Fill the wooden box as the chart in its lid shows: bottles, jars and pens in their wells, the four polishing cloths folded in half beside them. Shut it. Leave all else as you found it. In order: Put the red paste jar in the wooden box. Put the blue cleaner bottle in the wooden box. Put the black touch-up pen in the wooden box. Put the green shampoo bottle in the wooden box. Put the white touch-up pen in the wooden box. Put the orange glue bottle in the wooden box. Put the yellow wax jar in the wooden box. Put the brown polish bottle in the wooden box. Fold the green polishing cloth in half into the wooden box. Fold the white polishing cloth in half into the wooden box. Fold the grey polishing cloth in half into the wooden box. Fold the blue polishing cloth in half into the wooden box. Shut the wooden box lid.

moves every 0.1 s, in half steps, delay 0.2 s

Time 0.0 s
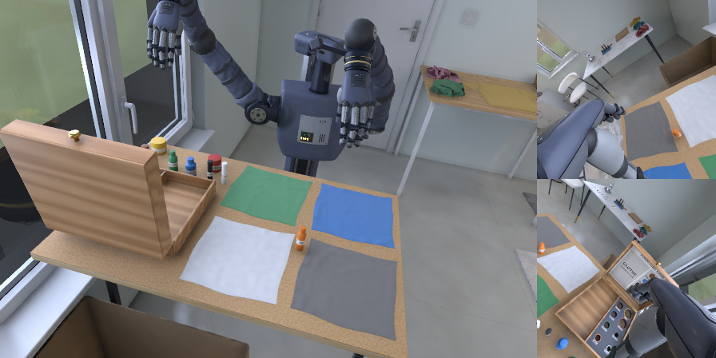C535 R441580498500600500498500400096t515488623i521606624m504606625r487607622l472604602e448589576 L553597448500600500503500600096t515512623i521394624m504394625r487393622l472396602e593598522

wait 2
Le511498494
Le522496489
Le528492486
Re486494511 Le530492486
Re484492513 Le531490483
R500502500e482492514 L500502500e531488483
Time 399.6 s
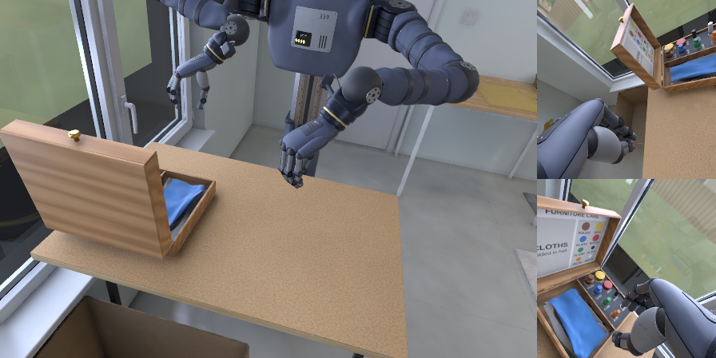C535 R453601475495600492401494487045t515517624i521577626m504576626r488578621l472579609e416531522 L523606408501600497594500533000t514460624i522451625m504451625r487449622l472447609e613565456

R452464444497512496500e498488511
R452462444498512498500e503484504
R454464444498512498500e505486497
R454464444498512498500e507492493
R452464446498512498500e508492490
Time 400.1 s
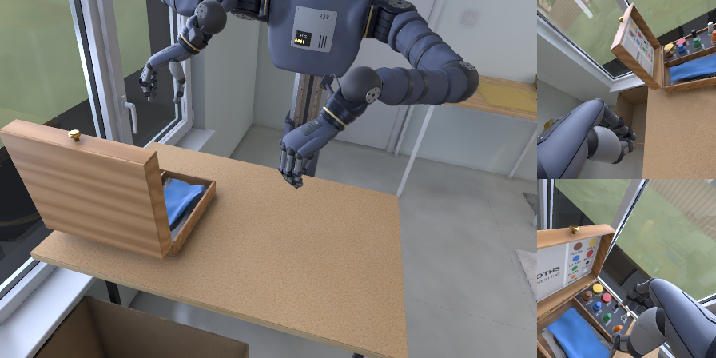C535 R440592460497600491400497498046t515516624i521577626m504577626r488578621l472580609e416528524 L523606408501600497594500533000t514460624i522451625m504451625r487449622l472447609e613565456

R452468444497512496500e511492485
R456472442497512496500e516492478
R457478441500510498500
R459484437500510500500
R460490433500510500500
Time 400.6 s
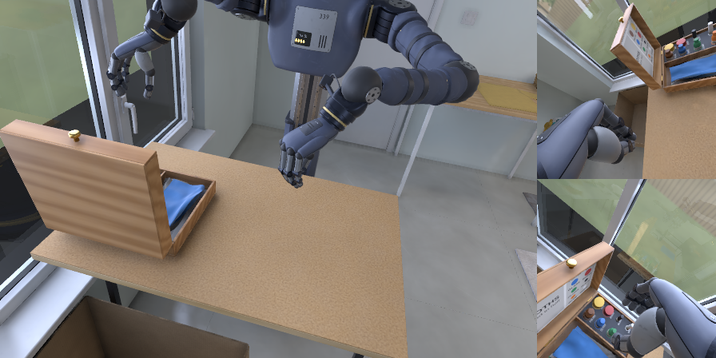C535 R426583443499600491401500510046t515516624i521577626m504577626r488578621l472580609e420526519 L523606408501600497594500533000t514460624i522451625m504451625r487449622l472447609e613565456

R461498430502510500500
R463504430502508502500
R463506428502508502500e556516436
R465508429502510502500e566522434
R471506437502508502500e571530437
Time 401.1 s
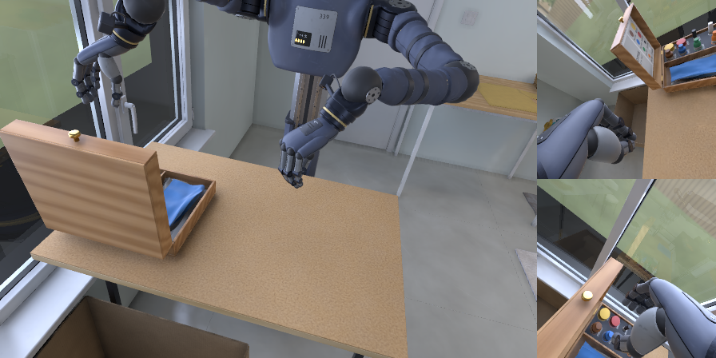C535 R415583423499600494402500519046t515516624i521577626m504577626r488578621l472580609e431530504 L523606408501600497594500533000t514460624i522451625m504451625r487449622l472447609e613565456

R475506446500506500500
R480504459500506500500
R489504474
R496502489
hold
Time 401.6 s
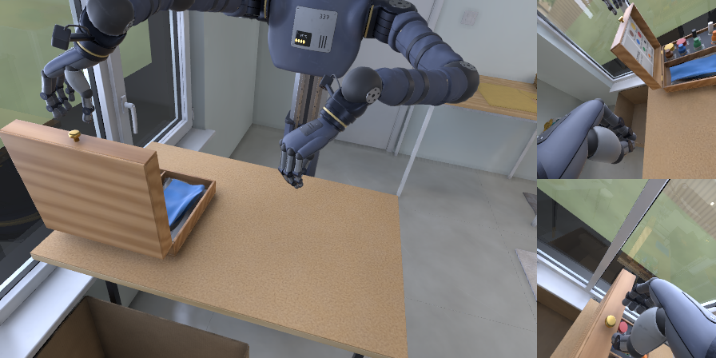C535 R410585413500600495403501524046t515516624i521577626m504577626r488578621l472580609e450539489 L523606407501600497594500533000t514460624i522451625m504451625r487449622l472447609e613565456

hold
hold
hold
hold
hold
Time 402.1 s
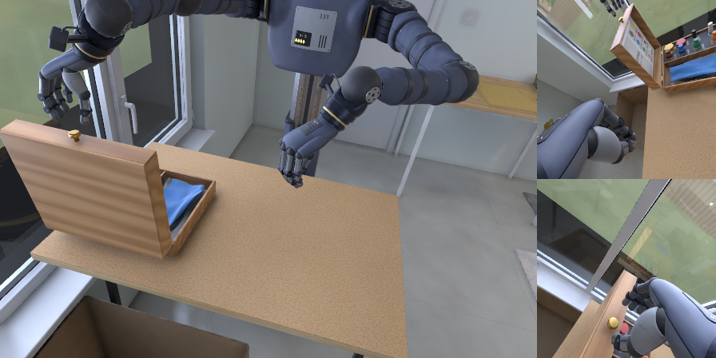C535 R410585412499600495403500524046t515516624i521577626m504577626r488578621l472580609e451539488 L523606408501600497594500533000t514460624i522451625m504451625r487449622l472447609e613565456

hold
hold
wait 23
R500502500
R500506500
R502512500
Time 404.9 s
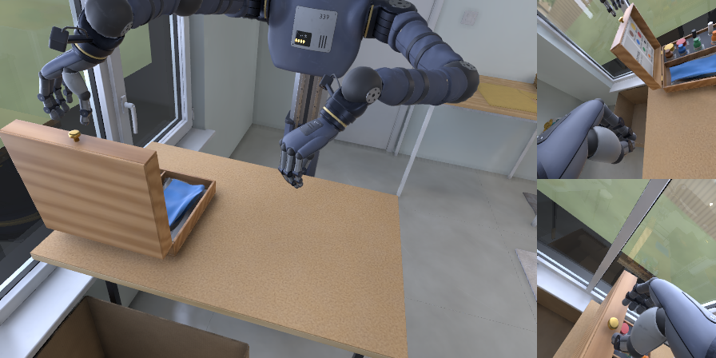C535 R410585412499600495403500524046t515516624i521577626m504577626r488578621l472580609e451539488 L523606408501600497594500533000t514460624i522451625m504451625r487449622l472447609e613565456

R500514498
R500518498
R502518500
R502518500
R502518498
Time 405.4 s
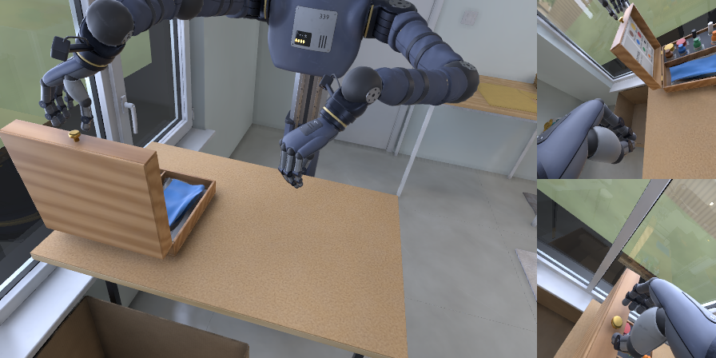C535 R410589412499600495403500524046t515516624i521577626m504577626r488578621l472580609e451541488 L523606407501600497594500533000t514460624i522451625m504451625r487449622l472447609e613565456

R502518498
R502514500
R500510500
R500506500
Lt500497498
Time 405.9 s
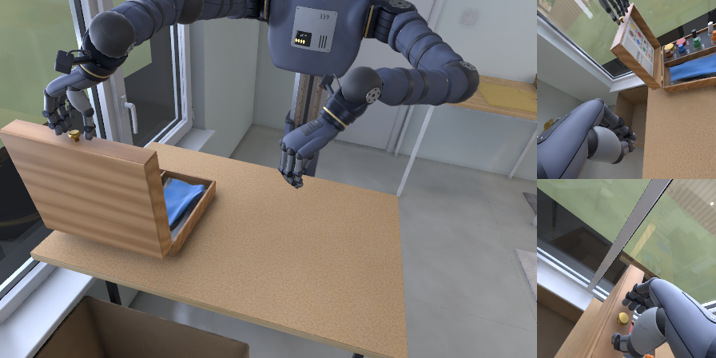C535 R410593411499600495403500524046t515516624i521577626m504577626r488578621l472580609e452544488 L523606407501600497594500533000t514460624i522451625m504451625r487449622l472447609e613565456

R500500500
hold
hold
Rt500505500i500495500m500495500r500496500l500496500 Lt501496499
Rt500506500r500495500l500495500
Ri500494500m500495500r500495500l500495500
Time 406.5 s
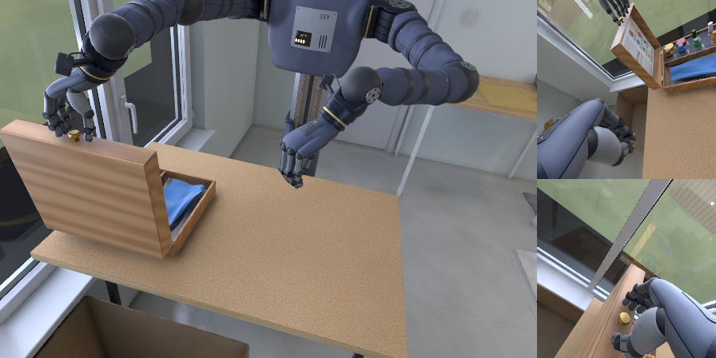C535 R410594411499600495403500524046t515516624i521577626m504577626r488578621l472580609e452544487 L523606408501600497594500533000t513460623i522451625m504451625r487449622l472447609e613565456

Rt500504500i500495500m500495500r500495500l500495500
Rt500504500i500496500r500495500
Rt500502500m500499500
Rt501509498i500495499m500497499
Rt500501500i500499500m499500500
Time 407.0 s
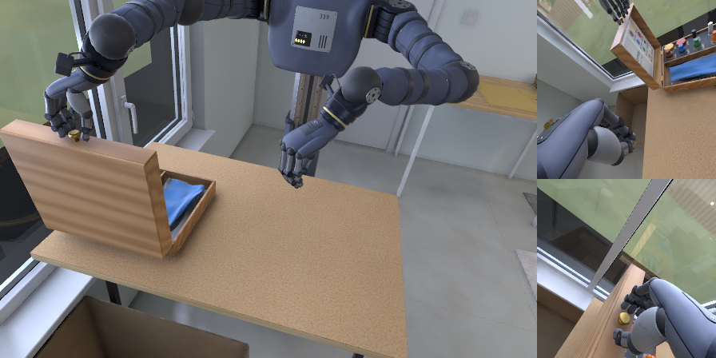C535 R410594411499600495403500524030t515524624i521569626m504569626r488570621l472572609e452544487 L523606408501600497594500533000t513460623i522451625m504451625r487449622l472447609e613565456

Rt500502500i500496500m500496500r500496500l500496500
Rt500507501i500496500m500495500r500495500l500489500
Ri500495500m500495500r500495500l501495500
Rt500504500i500495500m500495500r500495500l501494500
Rt500498500i500499500m500495500r500495500
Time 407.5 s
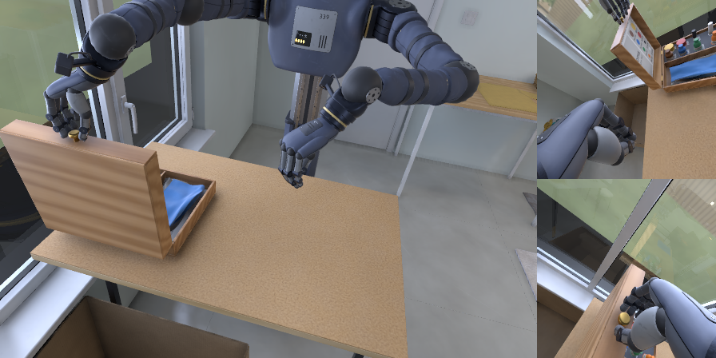C535 R410594411499600495403500524018t515530625i521563625m504564625r488565622l472564609e452544487 L523606408501600497594500533000t513460623i522451625m504451625r487449622l472447609e613565456

Rt500510497i500495498m500498499r500495500l500496500
Rt502520494i500491497m500497498
Rt501519494i500493498m500498498
Ri499493498
Rt501517494i499491497m500496498
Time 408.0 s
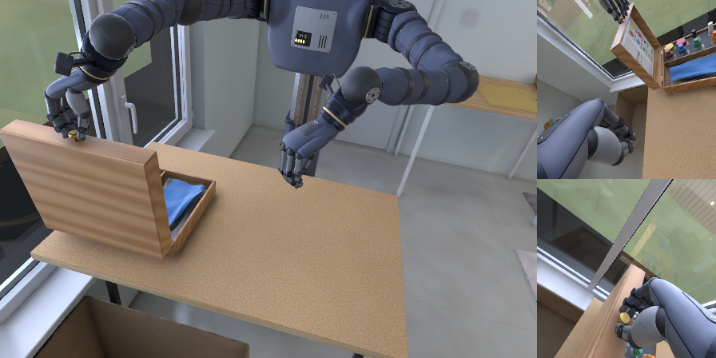C535 R411594411499600495403500524014t515533624i522562625m504562625r488558622l472560609e452544487 L523606408501600497594500533000t513460623i522451625m504451625r487449622l472447609e613565456

Rm500495498
Rt502517494
Rt502519493i499490496m501495498
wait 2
R499500506t502523491i499487496m500493497
R502498512498500502500
R504496520496500503500
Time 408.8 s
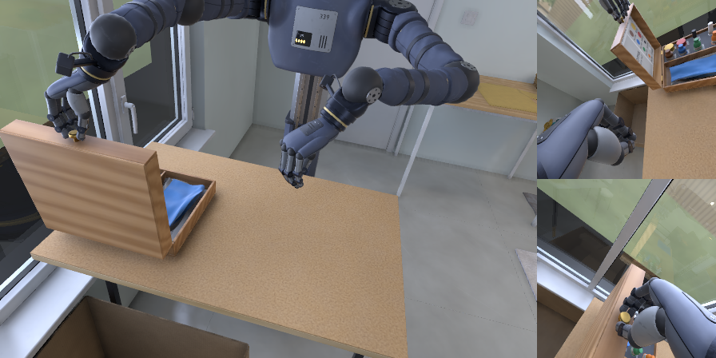C535 R411594411499600495403500524013t515534624i521562625m504562625r488558622l472560609e451543488 L523606407501600497594500533000t513460623i522451625m504451625r487449622l472447609e613565456

R506498527494500501500
R507498535494500499500e443468540
R508498541494500499500
R508500541494500501500
R508500541494500501500
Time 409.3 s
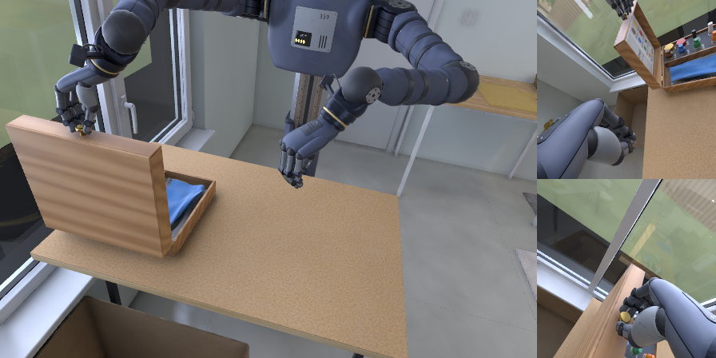C535 R413593419497599489403500524013t515534624i521562625m504563625r488558622l472560609e436536498 L523606408501600497594500533000t513460623i522451625m504451625r487449622l472447609e613565456

R508502541494500501500
R508504541494500501500
R508506541494500501500
R508506539494502499500
R508508539494500499500
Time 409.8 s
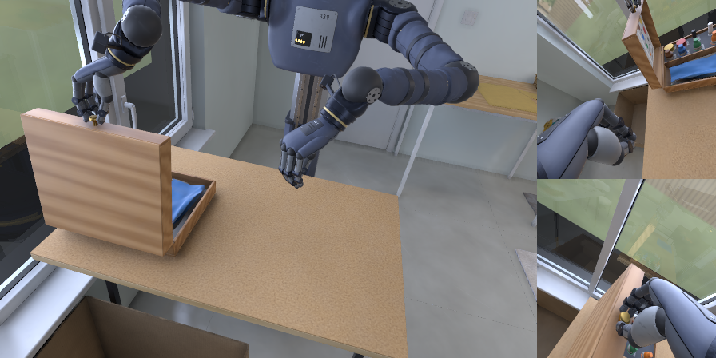C535 R415592429495598482403499524013t515534624i521562625m504563625r488558622l472560609e425533509 L523606408501600497594500533000t513460623i522451625m504451625r487449622l472447609e613565456

R508508539494500501500e476494533
R508510539494500501500e478494533
R508510537494500501500e480496531
R508512537494500501500e480500531
R508514539494500501500
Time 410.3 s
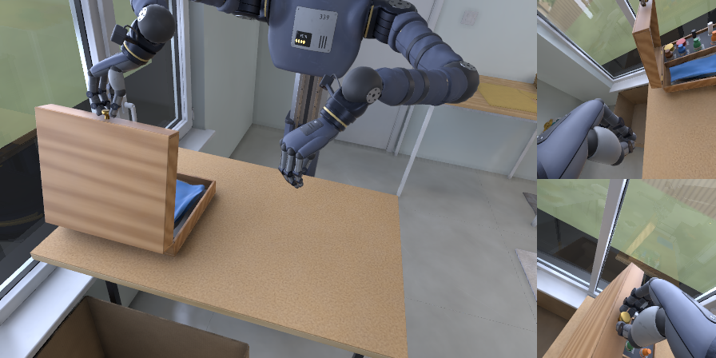C535 R418594439494597475403500524013t515534624i521562625m504563625r488558622l472560609e418531519 L523606408501600497594500533000t513460623i522451625m504451625r487449622l472447609e613565456

R508514539494500501500
R508516537494500501500
R507516535494500501500
R507516535494500501500
R505518536494500501500 Li500499500
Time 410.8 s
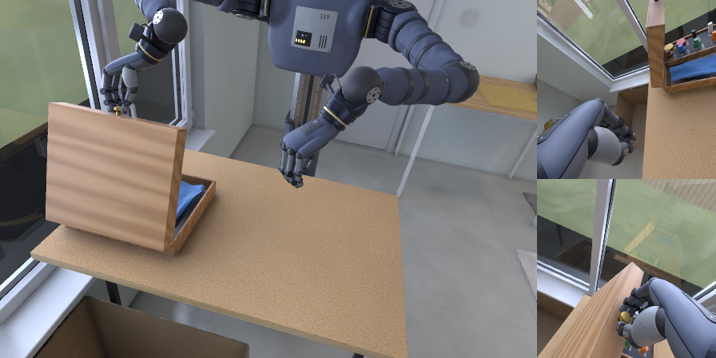C535 R420596450492595469403500524013t515534624i521562625m504563625r488558622l472560609e413533528 L523606408501600497594500533000t513460623i522451625m504451625r487449622l472447609e613565456

R505518536494500501500i500486495m501492497
R507520535494502501500
R505520534494502501500
R504518530494500501500e492504520
R503516524495500503500
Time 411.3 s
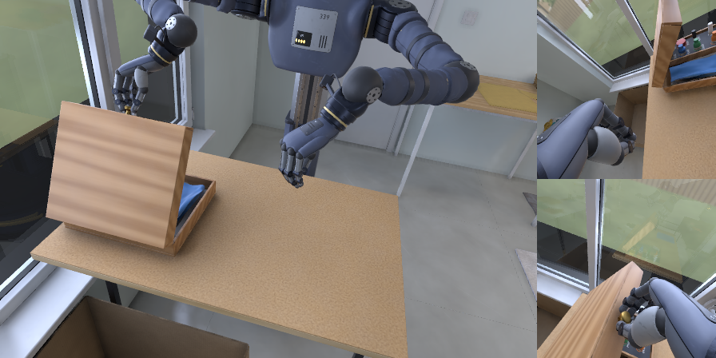C535 R423601459491592462403500524013t515535624i522561625m504563625r488558622l472560609e409537535 L523606408501600497594500533000t513460623i521452625m504451625r487449622l472447609e613565456

R502512518t502521492m501491496
R500508512498500500500
hold
hold
Li501498500
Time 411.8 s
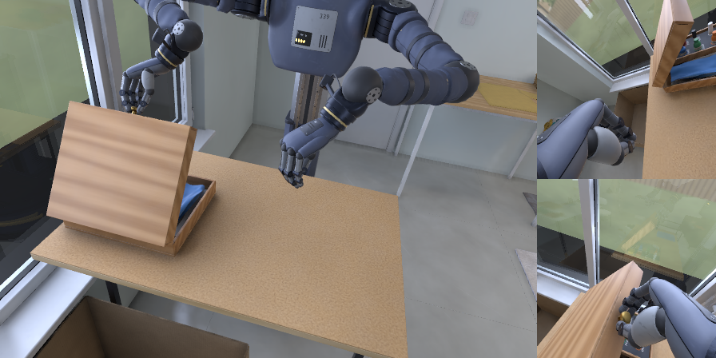C535 R424603464490591459403500524012t515535624i522561625m504563625r488558622l472560609e408537538 L523606408501600497594500533000t513460623i521452625m504451625r487449622l472447609e613565456

hold
R498502500
R499504504 Li500498500
R500506508498500500500
R501510516496500503500
R503514524495500503500e493520516
R504516532494502501500t503521492m500490496r500499500l500499500e490528522
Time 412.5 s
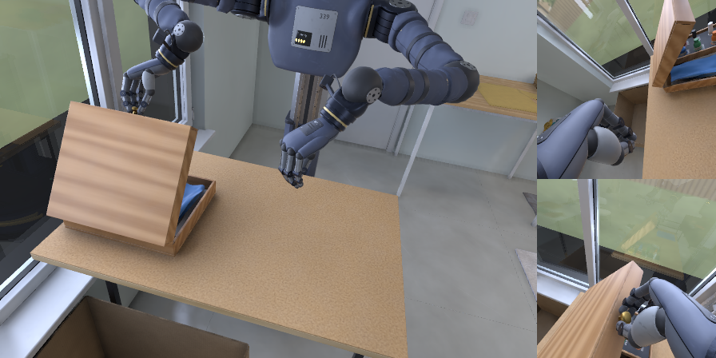C535 R424604465490590458403500524011t515535624i522559624m504563625r488558622l472560609e407538539 L523606407501600497594500533000t513460623i522452625m504451625r487449622l472447609e613565456

R507520535492500502500e491526524
R507522535492500502500e491524524
R507522535492500502500e491528526
R507524533492500502500e493526524
R507526533492500502500e495530524
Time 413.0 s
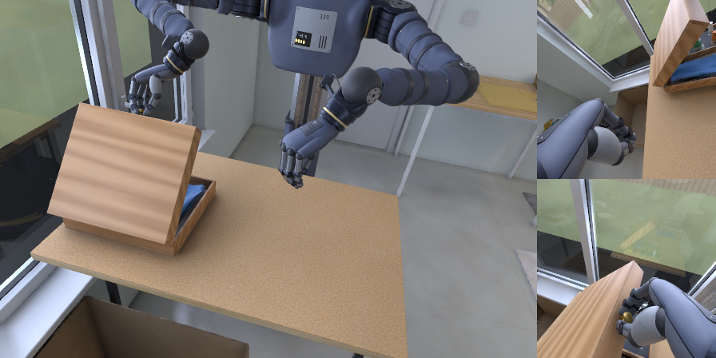C535 R426610473488587453403500524009t516536624i521557623m504562625r488557622l472559609e405546545 L523606407501600497594500533000t513460623i522452625m504451625r487449622l472447609e613565456

R507526533492500502500t502521492i499493498m501489495r500499500l500499500e494530522
R506528531494500501500e497534523 Le500502500
R506528529494500501500e497540527
R506530531492500502500e500548531
R506532529492500502500t501522491i499493498m500488494e501554536
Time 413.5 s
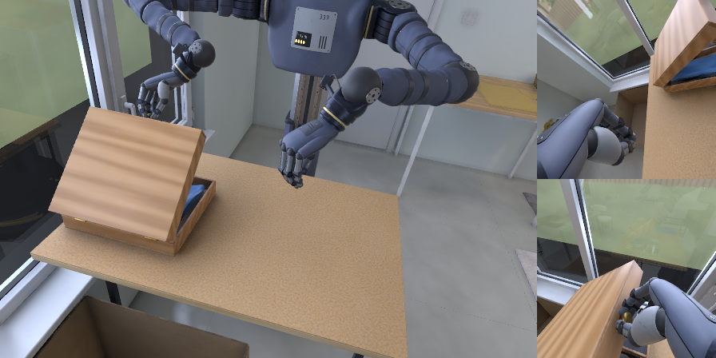C535 R428617481487583446403500524008t517536624i521556623m504562626r488556621l472558609e404555552 L523606407501600497594500533000t513460623i522452625m504451625r487449622l472447609e613565456

R506532527495500503500e503554534
R506532527494500501500e507550535
R505534525492500502500e508546537
R505534525492500502500t500520493i500496499e510544537
R507536523494500501500t500522491i500495498e511544534
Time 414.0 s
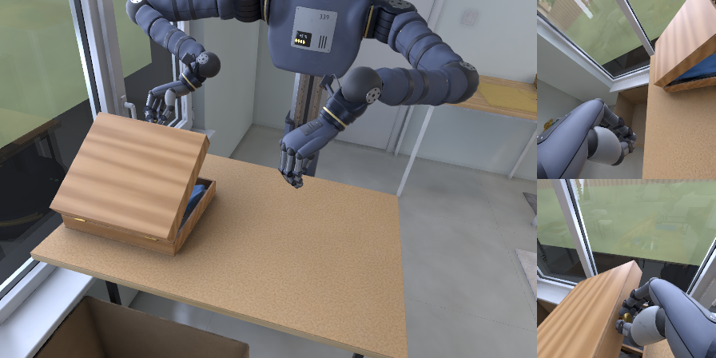C535 R429625488485578440403500524008t517536624i521555623m504562626r488556621l472558609e405569561 L523606408501600497594500533000t513460623i522452625m504451625r487449622l472447609e613565456

R504536522494500501500t499515495i500499500m501489495e514544538
R504538522494500501500e516542540
R504538522494500501500t499516494m501488494e518540539
R504538520494500501500t498515494m501489494e520538539
R504538518494500501500e522538538
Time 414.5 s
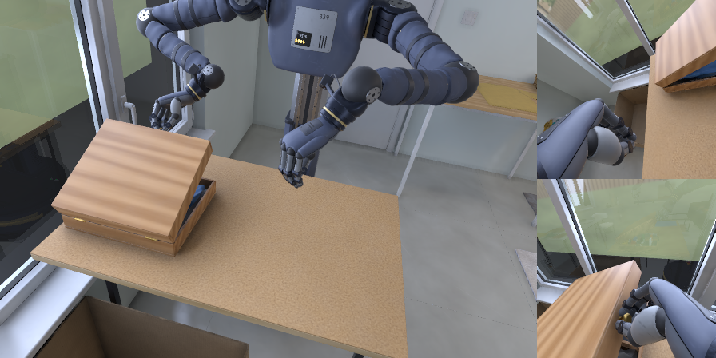C535 R431635494483574434403500525008t517535624i521555623m504563626r488556621l472558609e409580572 L523606408501600497594500533000t513460623i522452625m504451625r487449622l472447609e613565456

R505538515492500502500i500501501e524538540
R505540515492500502500e527536542 Li501498500
R505540513492498502500t498517494m501488495e529534541
R504540511494498501500t498516495m501489495e533536540
R504538509494500501500t498517494e535536540 Li500497500
